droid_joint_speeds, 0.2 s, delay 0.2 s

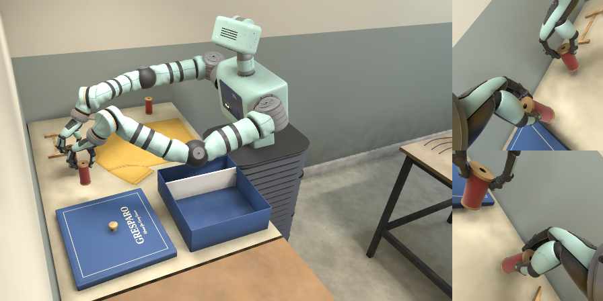R joints 94 27 -60 46 83 -70 43, 741 -60 108, 0 1 -100, 96 28 0, 25, tips 13 21 104, 17 57 105, 3 62 105. L joints 81 20 -18 58 62 -96 37, 724 92 140, 1 0 -100, -94 34 -1, 27, tips 13 -20 104, 18 -59 105, 3 -61 105. Torso joints 172. Base. Camera 846 1207 923, -43 -72 -55, -88 46 8

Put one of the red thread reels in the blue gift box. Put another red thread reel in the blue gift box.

[0.04, 0.14, 0.02, 0.39, 0.08, -0.22, 0.23, 0.87, 0.000, 0.000, 0.000, 0.000, 0.000, 0.000, 0.000, 0.000, 0.000, -0.21, 0.29, 0.23, 0.57, 0.46, -0.49, 0.11, 0.84, 0.000, 0.000, 0.000, 0.000, 0.000, 0.000, 0.000, 0.000, 0.000, 0.000, 0.000, 0.000, 0.00]
